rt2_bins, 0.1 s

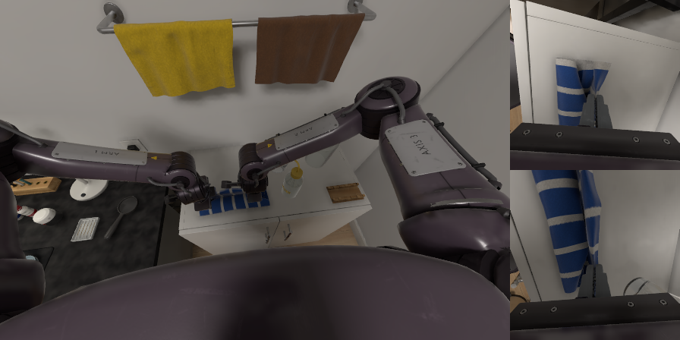R 428 -31 425, 34 0 -94, 94 2 34, 2. L 419 145 425, 34 3 -94, 94 7 35, 2. Base. Camera 125 -7 1039, 54 -6 -84, -11 -99 0

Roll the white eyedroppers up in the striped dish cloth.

0 124 128 128 127 123 128 252 124 128 128 128 124 128 255 128 128 128
